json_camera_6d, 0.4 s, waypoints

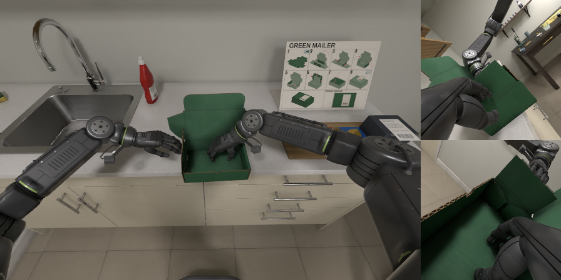R 40 70 648, -1 67 74, -100 2 -3, 44, tips 13 11 104, 18 68 106, 3 68 105, -10 68 102, -23 70 92. L -144 50 582, 42 58 70, -90 35 25, 33, tips 14 -40 102, 18 -83 106, 3 -88 105, -11 -89 102, -23 -84 88. Base. Head 0 48. Camera 1450, 0 -67 -74
{"right": {"position": [0.040, 0.070, 0.648], "rotation": [0.040, 0.742, -0.670, -0.999, 0.022, -0.035], "gripper": 0.044, "thumb": [0.013, 0.011, 0.104], "index": [0.018, 0.068, 0.106], "middle": [0.003, 0.068, 0.105], "ring": [-0.010, 0.068, 0.102], "little": [-0.023, 0.070, 0.092]}, "left": {"position": [-0.144, 0.050, 0.582], "rotation": [0.104, 0.737, -0.668, -0.902, 0.352, 0.249], "gripper": 0.033, "thumb": [0.014, -0.040, 0.102], "index": [0.018, -0.083, 0.106], "middle": [0.003, -0.088, 0.105], "ring": [-0.011, -0.089, 0.102], "little": [-0.023, -0.084, 0.088]}, "base": [0.000, 0.000, 0.000], "head": [0.000, 0.832]}

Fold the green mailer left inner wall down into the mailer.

{"right": {"position": [0.040, 0.081, 0.658], "rotation": [0.041, 0.736, -0.676, -0.999, 0.022, -0.035], "gripper": 0.029, "thumb": [0.015, 0.021, 0.104], "index": [0.018, 0.069, 0.105], "middle": [0.003, 0.069, 0.106], "ring": [-0.010, 0.068, 0.102], "little": [-0.023, 0.070, 0.092]}, "left": {"position": [-0.142, 0.046, 0.588], "rotation": [0.104, 0.735, -0.670, -0.903, 0.352, 0.247], "gripper": 0.037, "thumb": [0.014, -0.039, 0.102], "index": [0.018, -0.088, 0.104], "middle": [0.002, -0.090, 0.106], "ring": [-0.011, -0.089, 0.102], "little": [-0.024, -0.086, 0.087]}, "base": [0.000, 0.000, 0.001], "head": [0.000, 0.832]}
